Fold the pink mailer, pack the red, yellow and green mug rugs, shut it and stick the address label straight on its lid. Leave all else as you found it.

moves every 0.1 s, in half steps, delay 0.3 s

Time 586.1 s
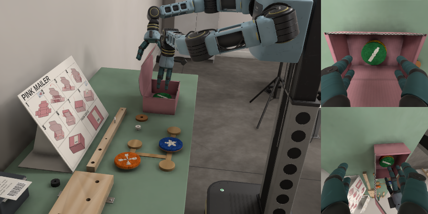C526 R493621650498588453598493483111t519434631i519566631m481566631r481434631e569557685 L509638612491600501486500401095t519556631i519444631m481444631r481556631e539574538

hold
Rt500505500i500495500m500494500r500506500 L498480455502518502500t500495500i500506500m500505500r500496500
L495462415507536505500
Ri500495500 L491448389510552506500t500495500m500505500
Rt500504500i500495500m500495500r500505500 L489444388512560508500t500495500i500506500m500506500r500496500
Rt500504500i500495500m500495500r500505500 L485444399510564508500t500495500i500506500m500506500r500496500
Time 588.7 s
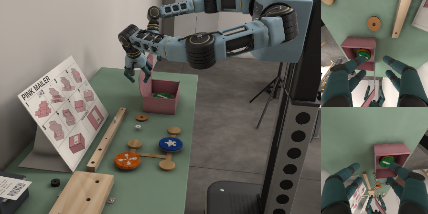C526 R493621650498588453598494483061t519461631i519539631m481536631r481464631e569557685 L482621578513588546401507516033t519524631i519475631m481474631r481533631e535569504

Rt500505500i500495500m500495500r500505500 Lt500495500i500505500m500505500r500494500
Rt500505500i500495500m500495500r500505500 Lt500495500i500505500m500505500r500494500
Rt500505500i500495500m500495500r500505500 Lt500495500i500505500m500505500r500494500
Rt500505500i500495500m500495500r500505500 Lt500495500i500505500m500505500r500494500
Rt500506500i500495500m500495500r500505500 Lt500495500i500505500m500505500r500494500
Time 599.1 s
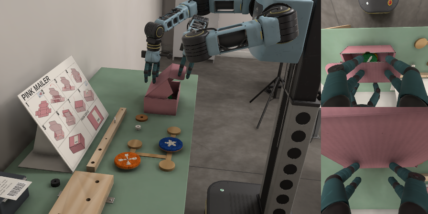C526 R495634616497600502484501401063t519460631i519540631m481540631r481460631e553555661 L531622600479598503483500401045t519531631i519469631m481469631r481531631e534571522

R504502499 L478532501r500500501
R506504499 L480528501
R508506498 L488526501r500500501
R510506498i500501500 L494526499r500500501
R512508497 L502526500
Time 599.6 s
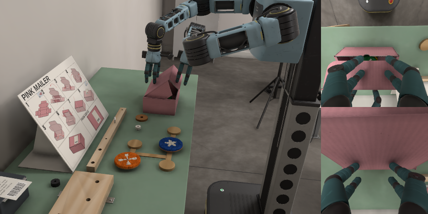C526 R495635616497600501484501401063t518460631i519540631m481540631r481460631e553556662 L528630600480598503484500401045t519531631i519469631m481469631r481531630e535574522

R514510497 L506528499r500500501
R514510497 L510530498
R514512497 L512530497
R512512497 L512532497
R512514497 L512532497
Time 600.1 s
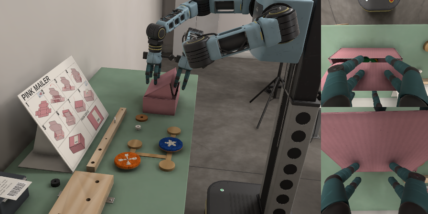C526 R496636615496600501484501401064t518460631i519540631m481540631r481460631e553556663 L528636600479598503484500401045t519531631i519469631m481469631r481531631e536576522

L510524498
R508506498
Ri500501501
hold
hold
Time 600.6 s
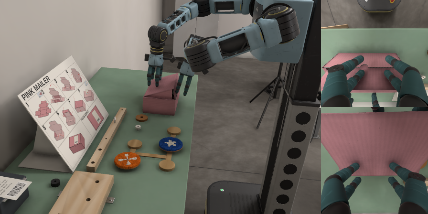C526 R498638615496600501484501401064t518460631i519540631m481540631r481460631e553557663 L530642600479598503484500401045t519531631i519469631m481469631r481531631e537579522

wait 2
R500502502t500501500i500501500 L517492494501498504500
R497504505 L532484487500500510500
L539474464500502525500
R498506502 L532468443499508539500
R504510499 L511470434490516545500e489472468
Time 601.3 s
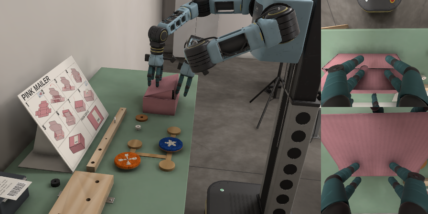C526 R498638615497600501484500401064t519460631i519540631m481540631r481460631e553557663 L531642599478598503484500401045t519531631i519469631m481469631r481531632e537579522

R506516499t500499500i500499500 L491476434482526545500e486462476
R508520500 L472482439473530543500e484458485
R508522500 L466486440469534542500
R508522500i500499500 L464486441468534540500
R506522501 L464486441466534541500
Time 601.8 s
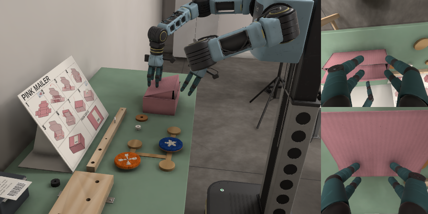C526 R498639615497600501484500401064t519460631i519541631m481540631r481460631e553558663 L534636589455589503477492403045t519531631i519469631m481469631r481531632e536575516

R506520501 L466486442468532540500
R504516501i500498500 L466486440468532540500
L464486441468532540500
R504506501 L463486439468532540500
R504488501i500498501 L463486437466532539500
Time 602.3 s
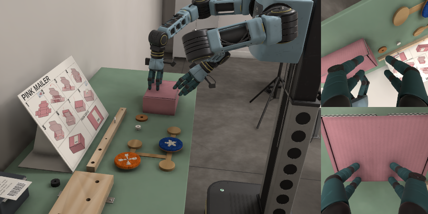C526 R499643615497600501484500401064t519460631i519541631m481540631r481460631e554560663 L525633575428570500460459418045t519531631i519469631m481469631r481531632e533565512

R505468503500496500500e500478508 L464486430466532539500e503474460
R513450513500482500500 L464486422463532537500e508480437
R526448525500464500500i500501500 L465486410463532535500e519486414
R538456532498450500500 L467486393458530530500e539492376
R541466538498444500500 L468486378455526527500e573502336
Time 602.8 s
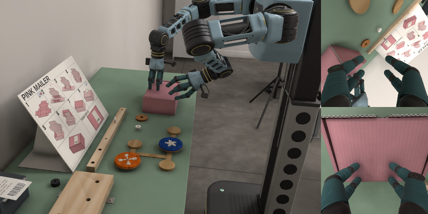C526 R499641616496600501485500401063t519460631i519539631m481540631r481460631e554557665 L516629562412547506459430442045t519531631i519469631m481469631r481531632e533558505

R544474541498442500500 L471488363452522521500e611506314
R542476542498440500500 L472488352451520517500e649502316
R544476541498440500500 L475486348451518517500e672494337
R544476541496440501500 L477486355452516515500e674492374
R543476544496442501500 L487490396466510512500e630496423
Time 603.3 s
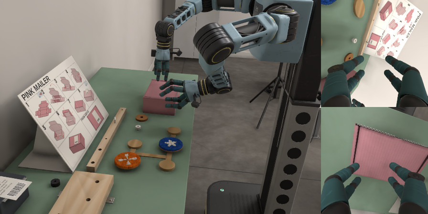C526 R507633623496600498522499402064t519460631i519540631m481540631r481460631e561552677 L508626538406532512466409476045t519531631i519469631m481469631r481531632e549558472

R543478544498442500500 L494494446481506506500
R541478544498442500500 L498498482
R541478544498440500500
R542476542498440500500
R544476541498440500500
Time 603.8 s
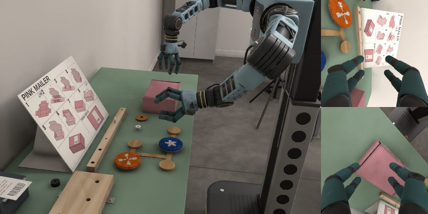C526 R516627631496600494562498421064t519460631i519540631m481540631r481460631e571549687 L504624515405528513473404504045t519531631i519469631m481469631r481531632e574557455

R544476541498442500500
R540478540498444500500
R529484528498460500500
hold
hold
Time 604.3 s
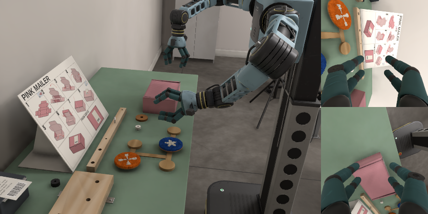C526 R525623640498600491589498455064t519460631i519540631m481540631r481460631e582548695 L504624515405527513473404504045t519531631i519469631m481469631r481531632e574557455

hold
hold
hold
hold
hold
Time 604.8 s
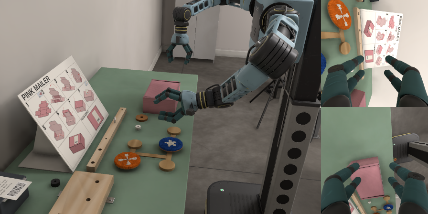C526 R527621643499600490595498467064t519460631i519540631m481540631r481460631e585548696 L504625515405527513473404504045t519531631i519469631m481469631r481531632e574557455

R502500502 L500498502
hold
hold
L502498502
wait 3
B500502500
B501508500
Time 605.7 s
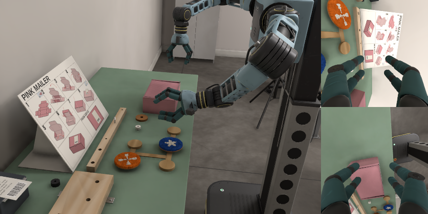C526 R527621643499600490594498467064t519460631i519540631m481540631r481460631e585548696 L504624515405527513473404504045t519531631i519469631m481469631r481531632e573557455

B503517500
B505526500
R498498492 B506535499
B507543499
B508549499
B509555500
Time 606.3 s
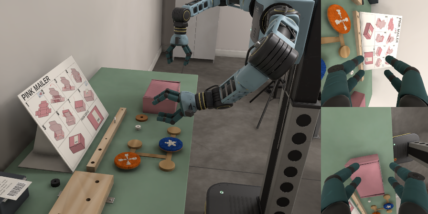C526 R525621636499599490594498467064t519460631i519540631m481540631r481460631e581548686 L501624508405527513473404504045t519531631i519469631m481469631r481531632e570557445

B510559499
B510563499
B510565499
B511566499
B511565499
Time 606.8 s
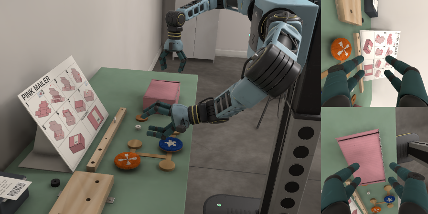C526 R516621608499600490594498467064t519460631i519540631m481540631r481460631e573548657 L493624480405527514473404504045t519531631i519469631m481469631r481531632e560557416

B510564500
B510561500
B509556499
B508551499
B507545499
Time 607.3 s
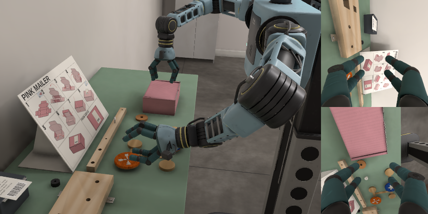C526 R507621577499600490594498467064t519460631i519540631m481540631r481460631e565548630 L483624449405528514473404504045t519531631i519469631m481469631r481531632e552557388

B506537499
B505529500
B504520500
B502511500
hold
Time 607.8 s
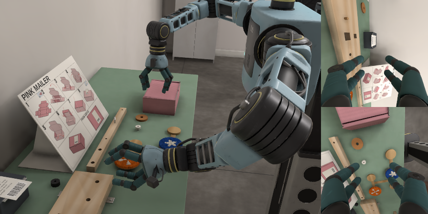C526 R499621551499600491594498466064t519460631i519540631m481540631r481460631e557548605 L475625424405528514473404504045t519531631i519469631m481469631r481531632e543557363

hold
hold
hold
hold
hold
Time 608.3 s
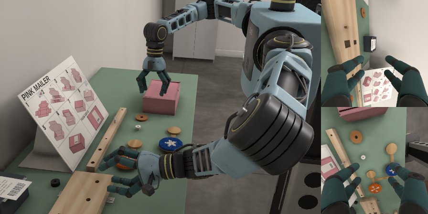C526 R497621547499600490594498466064t519460631i519540631m481540631r481460631e555548599 L473624419405527514473404504045t519531631i519469631m481469631r481531632e542557358

hold
hold
L465500516500502498500e478506511
L427504531499506496500e459510520
L399506542498508492500e449518528
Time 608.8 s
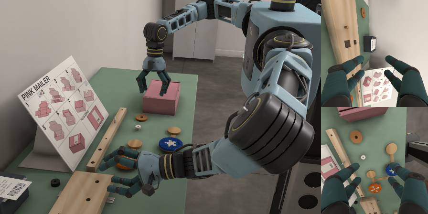C526 R497621546499600490594498466064t519460631i519540631m481540631r481460631e555548599 L473624419405527514473404504045t519531631i519469631m481469631r481531632e542557358

L389508546498508492500e449524530
L388508540498508492500
L389512534500508492500
L387520518500506492500
L387528501498504492500
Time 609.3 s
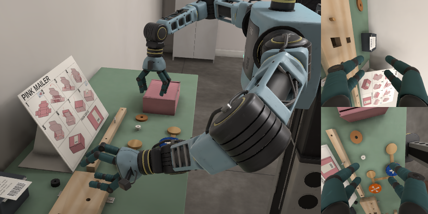C526 R497621546499600490594498466064t519460631i519540631m481540631r481460631e555548599 L458626425406531517470405506045t519531631i519469631m481469631r481531632e534560362

L390536484499502494500
L400540476499500494500
L432528479
L466514487
L490502494500500498500
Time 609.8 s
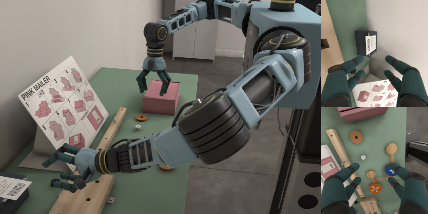C526 R497621547499600490594498466064t519460631i519540631m481540631r481460631e555548599 L431632428409536521465407508045t519531631i519469631m481469631r481531632e521564373

hold
hold
hold
Rt500512500i500489500m500488500r500512500 L490516502t500495499i500505500m500505500r500494499e484508520
L480532503500498500500
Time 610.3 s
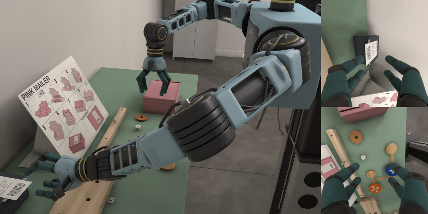C526 R497621546499600490594498466064t519460631i519540631m481540631r481460631e555548599 L425635425410537521464407508045t519531631i519469631m481469631r481531632e519565375

Rt500512500i500488500m500488500r500512500 L470542505t500495500m500505500
Rt500512500i500488500m500488500r500512500 L468542503t500496500i500505500m500505500r500495500
Rt500512500i500487500m500488500r500512500 L466532504500498500500t500496500i500505500m500505500r500496500
Rt500511500i500487500m500488500r500512500 L466520506t500495500i500505500m500505500r500496500
Rt500505499i500491498m500491498r500509498 L465512508t500496500i500505500m500505500r500495500
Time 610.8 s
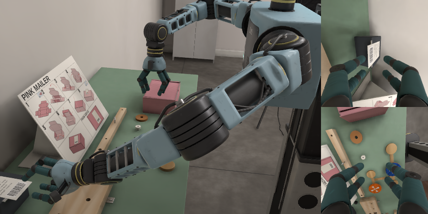C526 R497621546499600490594498466044t519471631i519531632m481530631r481470631e555548599 L422639426410538521463407508037t519526631i519473631m481473631r481526631e517568379

Rt500503500i500495500m500496500r500505500 L467508508t500496500i500505500m500505500
Rt500506498i500491497m500492497r500509497 L477504505t500496500i500505500m500505500r500496500
Rt500512496i500482493m500483493r500517493 Lt500496500i500505500m500505500r500496500
Rt500503499i500494498m500495498r500505498 Lt500496500i500504500m500505500r500496500
Rt500496502i500505502m500505502r500495502 Lt500496500i500504500m500505500r500496500
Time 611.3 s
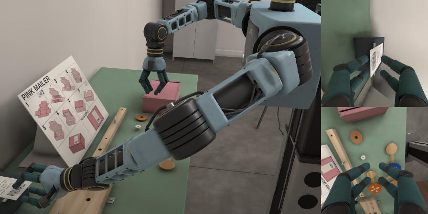C526 R497621547499600490594498466016t519484631i519516631m481516631r481484631e555548599 L413644427410538520463407508023t519520631i519481631m481480631r481520631e513573388

Lt500496500i500504500m500505500r500496500
Lt500496500i500504500m500505500r500496500
Lt500496500i500504500m500505500r500496500
Rm500501501 Lt500496500i500504500m500505500r500496500
Lt500496500i500504500m500505500r500496500
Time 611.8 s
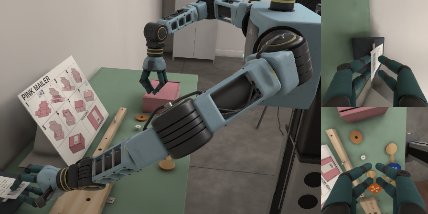C526 R497621547499600490594498466011t519485631i519513630m481514630r481487630e555548599 L412645427410538520463407508011t519514631i519486631m481487631r481515631e513573388

Lt500496500i500504500m500505500r500496500
Lt500496500i500505500m500504500r500501500
Lt500496500
Lt500495497i500508496m500510495r500490496
Lt500488493i500518489m500519489r500479490
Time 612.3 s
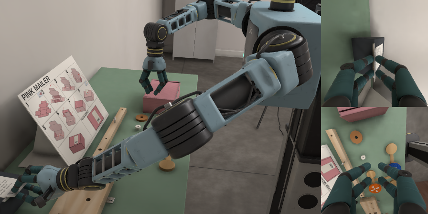C526 R497621547499600490594498466014t519485631i519515631m481516631r481485631e555548599 L412645428410538520463407508000t519508631i519492631m481493631r481509631e513573388

L510494498t500483489i500526483m500527482r500472484
L523488495i500524484m500525483r500476485
L539478493500500502500i500523485r500477486
L550466495501500506500
L555454500503500512500t499485492
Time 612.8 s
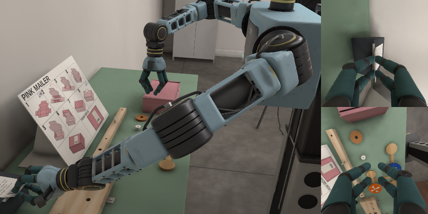C526 R497621547499600490594497466014t519485631i519515631m481516631r481485631e555548599 L412644428410538520463407508000t519506630i519495630m481496630r481507630e513573387

L561442505504500518500
L574438510505500521500
L595442513504498519500e538482452
L618454514504496518500e543486453
L634466512503496514500e545488455
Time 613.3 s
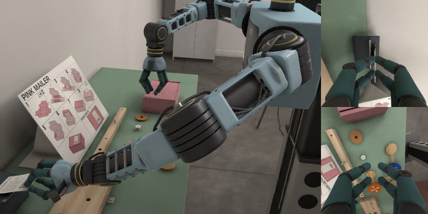C526 R497621546499600490594498466014t519485631i519515631m481516631r481485631e555548599 L422637427408533520468406507000t519506629i519495630m481496630r481507630e518569379

L644476512502496510500
L648480511502494508500
L648482511502494508500
L650484511502494508500
L623486509502496508500
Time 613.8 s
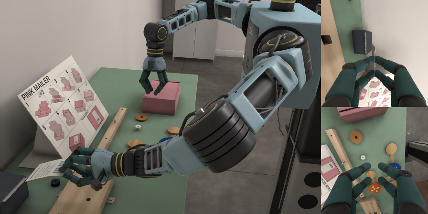C526 R497621546499600490594497466014t519485631i519515631m481516631r481485631e555548599 L450628429404522518478402504000t518506629i519495630m481496630r481507630e529566367

L577490505
hold
hold
hold
hold
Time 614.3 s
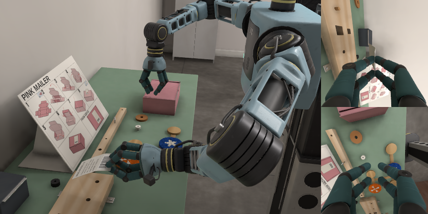C526 R497621546499600490594498466014t519485631i519515631m481516631r481485631e555548599 L474625431403518515482402503000t518506629i519495630m481496630r481507630e535568363

hold
B499495500
B498487500
B497477500
B495468500
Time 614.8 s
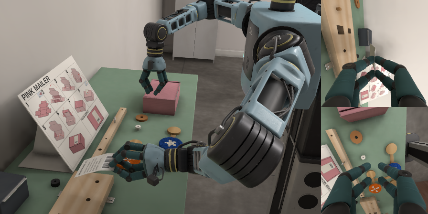C526 R497621546499600490594498466014t519485631i519515631m481516631r481485631e555548599 L475625431403517515483402503000t518506629i519495630m481496630r481507630e536568363

B494460501
B493453501
B492446501
B491441501
B490437501
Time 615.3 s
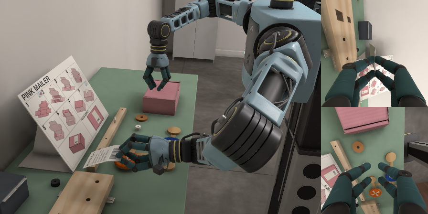C526 R502621562499600490594498466014t519485631i519515631m481516631r481485631e561548617 L480624446403517515483402502000t518506629i519495630m481496630r481507630e541568381

B490435500
B490433500
B490433501
B490435501
B490438501
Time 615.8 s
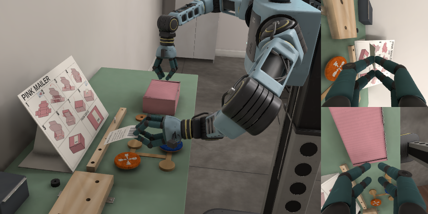C526 R510621590499600490594498467014t519485631i519515631m481516631r481485631e568548643 L488625475403517514483402502000t518506629i519495630m481496630r481507630e549568407

B491442501
B492447501
B493454500
B494462500
B496470500
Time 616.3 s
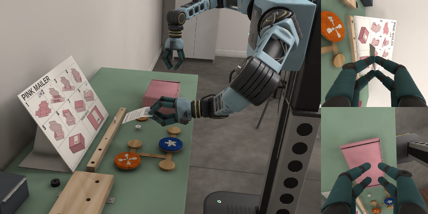C526 R521621626499599490594498467014t519485631i519515631m481516631r481485631e579548682 L500624511402517514483402503000t518506629i519495630m481496630r481507630e561568446

B497479500
B498488500
hold
hold
hold
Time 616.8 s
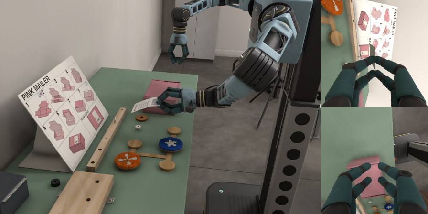C526 R526621642499599490594498467014t519485631i519515631m481516631r481485631e583548695 L504624527402517514483402503000t518506629i519495630m481496630r481507630e565568459

hold
hold
R478506501 L510496551499500496500
R452514499 L518496596498500490500
R434520499 L523494634499500486500
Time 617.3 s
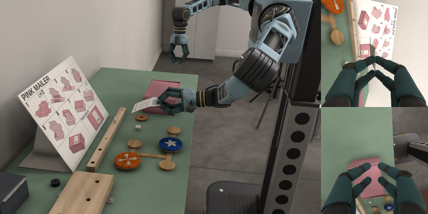C526 R526621643499600490594498467014t519485631i519515631m481516631r481485631e584548696 L504625527403517514483402502000t518506629i519495630m481496630r481507630e566568460

R428522498498500502500 L523496645498500484500t501485492i499523485m499525483r499477486e420558596
R430522500 L526494648499502486500e425556610
R434520499 L528492648497502486500e433554620
R454514498 L527492646497502486500e447552627
L527492646496502484500e459548633
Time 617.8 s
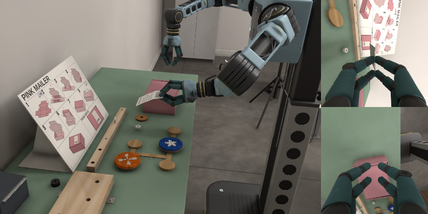C526 R516624643500599490594497467014t519485631i519515631m481516631r481485631e577550692 L507624546404524513476403503000t519506629i519495630m481496630r481507630e555576471

L527492646498502484500e471542634
L527494644498502484500e482536635
L525494636498502484500
L520498625499502486500
L516500607499502486500
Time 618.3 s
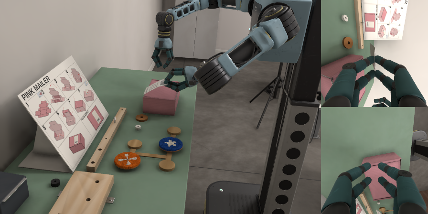C526 R507627642499599489594498467014t519485631i519515631m481516631r481485631e571551687 L512623577407534513466406506000t519506629i519495630m481496630r481507630e544587498

L514504595499502486500
R502498498 L511504586499502486500
L512506577499502486500
L508504552500502490500
L504502526
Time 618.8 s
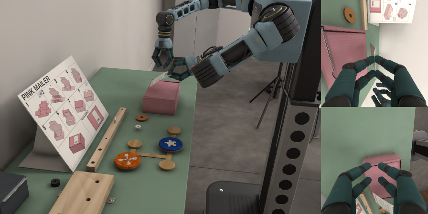C526 R507627643498599490594498467014t519485631i519515631m481516631r481485631e571551687 L516623604411544513457410507000t519506629i519495630m481496630r481507630e544592523

hold
hold
hold
hold
hold
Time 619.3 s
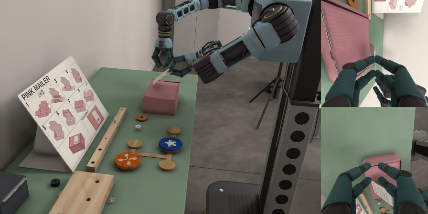C526 R507627643498599489594498467014t519485631i519515631m481516631r481485631e571551687 L518624614414550513451413508000t519506629i519495630m481496630r481507630e547592533

hold
L501500496
R501498496
L501500496
hold
hold
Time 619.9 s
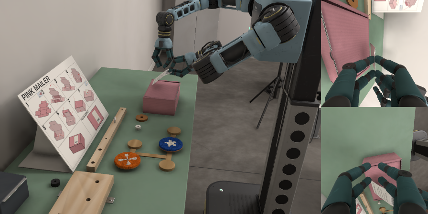C526 R507627643498599489594498467014t519485631i519515631m481516631r481485631e571551687 L518625614414550513451413508000t519506629i519495630m481496630r481507630e547592533

hold
L491512498496502501500
L482524500492504502500
L488528501494504499500
L502524500495502495500
L516522496498500490500
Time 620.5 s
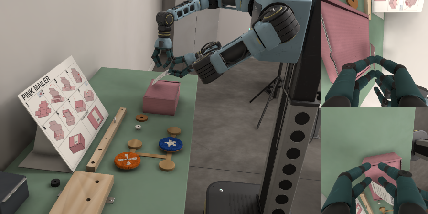C526 R507627642498599489594498467014t519485631i519515631m481516631r481485631e570551687 L516626614414550513451413510000t519506629i519495630m481496630r481507630e546592533

R501498494502498500500 L519526496497500486500
R487502470504488491500 L519532496498500482500
R472506441508476482500 L517538494497500478500
R464514414509472477500 L511542495497500478500
R465522399509474477500e414520382 L505542495497500478500t499486493
